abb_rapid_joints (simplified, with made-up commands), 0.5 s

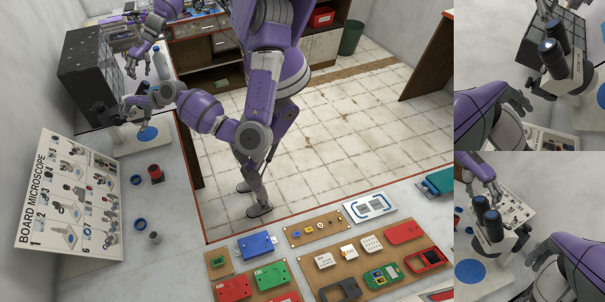R joints 60 79 -73 120 41 -16 31, 439 -221 972, 28 19 -94, 77 54 34, 53, tips 15 13 125, 24 80 126, 6 81 125, -10 40 66. L joints 36 39 -44 122 9 -52 5, 486 85 977, 59 10 -80, -57 75 -32, 68, tips 15 -5 124, 24 -88 125, 6 -88 125, -10 -40 66. Torso joints 508. Base. Camera 317 830 1584, -13 -63 -77, -95 29 -8
T_ROB_R: MoveAbsJ [59.7,78.5,-73.1,119.9,41.1,-16.5,31.2], v10, fine, tool0;
T_ROB_R: g_MoveTo 52.7;
T_ROB_R: Set_thumb [15.0,12.7,124.6];
T_ROB_R: Set_index [23.6,80.4,125.9];
T_ROB_R: Set_middle [6.0,80.5,125.4];
T_ROB_R: Set_ring [-10.0,40.3,66.1];
T_ROB_L: MoveAbsJ [35.9,39.0,-43.7,122.4,9.0,-51.7,4.7], v10, fine, tool0;
T_ROB_L: g_MoveTo 67.7;
T_ROB_L: Set_thumb [14.9,-5.0,124.4];
T_ROB_L: Set_index [24.2,-87.8,125.0];
T_ROB_L: Set_middle [5.9,-87.7,124.7];
T_ROB_L: Set_ring [-9.9,-40.4,66.2];
Set_torso [508.3];
Set_base [0.0,0.0,0.0];

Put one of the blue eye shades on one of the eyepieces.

T_ROB_R: MoveAbsJ [59.8,78.6,-73.1,120.0,41.2,-16.5,31.1], v10, fine, tool0;
T_ROB_R: g_MoveTo 53.1;
T_ROB_R: Set_thumb [14.9,12.9,124.7];
T_ROB_R: Set_index [23.6,81.0,125.8];
T_ROB_R: Set_middle [6.0,80.6,125.4];
T_ROB_R: Set_ring [-10.0,39.7,65.3];
T_ROB_L: MoveAbsJ [50.8,43.5,-54.9,96.0,43.2,-38.0,-16.6], v300, fine, tool0;
T_ROB_L: g_MoveTo 67.8;
T_ROB_L: Set_thumb [15.0,-4.9,124.3];
T_ROB_L: Set_index [24.2,-88.0,125.0];
T_ROB_L: Set_middle [5.8,-87.9,124.7];
T_ROB_L: Set_ring [-9.8,-40.2,65.4];
Set_base [0.0,0.1,0.0];
